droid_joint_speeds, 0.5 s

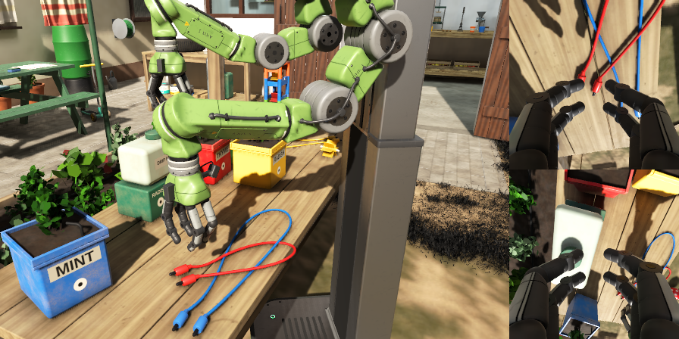R joints -17 -29 92 56 75 -165 -72, 437 -89 283, 1 0 -100, -96 27 0, 26, tips 18 -21 147, 18 21 146, -18 21 146, -18 -21 146. L joints 16 -40 66 72 138 122 78, 371 284 100, -1 0 -100, -72 69 1, 26, tips 18 21 147, 18 -21 147, -18 -21 147, -18 21 147. Torso joints 785. Base. Camera 292 992 542, -7 -92 -38, -100 8 -1

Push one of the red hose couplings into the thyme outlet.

[0.00, 0.00, 0.00, 0.00, 0.00, 0.00, 0.00, 0.79, 0.000, 0.000, 0.000, 0.000, 0.000, 0.000, 0.000, 0.000, 0.000, 0.000, 0.000, 0.000, -0.19, 0.13, -0.25, -0.10, 0.17, -0.32, -0.04, 0.79, 0.000, 0.000, 0.000, 0.000, 0.000, 0.000, 0.000, 0.000, 0.000, 0.000, 0.000, 0.000, 0.000, 0.000, 0.000, 0.000]
